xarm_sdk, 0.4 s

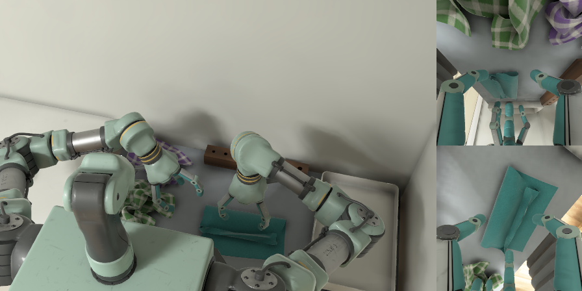R 431 -140 82, -2 0 -100, -100 8 2, 91, tips 0 -53 147, 46 27 147, -46 27 147. L 447 33 85, 0 -47 -88, 88 42 -22, 82, tips 0 49 147, 42 -24 147, -42 -24 147. Camera -302 -239 1205, 63 15 -76, 24 -97 0
right.set_servo_cartesian([431.1, -139.7, 82.0, 179.1, -0.3, -94.6])
right.set_gripper_position(543)
right.move_thumb(0.0, -53.4, 146.7)
right.move_index(46.2, 26.6, 147.1)
right.move_middle(-46.3, 26.7, 147.1)
left.set_servo_cartesian([446.9, 33.1, 84.6, -166.0, 24.4, 121.2])
left.set_gripper_position(489)
left.move_thumb(0.0, 49.3, 146.9)
left.move_index(42.4, -24.3, 147.1)
left.move_middle(-41.9, -24.4, 147.0)

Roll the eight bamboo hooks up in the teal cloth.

right.set_servo_cartesian([434.8, -129.9, 82.6, 179.4, -0.2, -89.3])
right.set_gripper_position(557)
right.move_thumb(0.0, -54.7, 146.7)
right.move_index(47.4, 27.0, 147.1)
right.move_middle(-47.6, 27.2, 147.1)
left.set_servo_cartesian([454.0, 40.4, 84.6, -163.8, 26.0, 124.2])
left.set_gripper_position(503)
left.move_thumb(0.0, 50.5, 146.9)
left.move_index(43.0, -24.7, 147.0)
left.move_middle(-42.9, -25.1, 147.0)
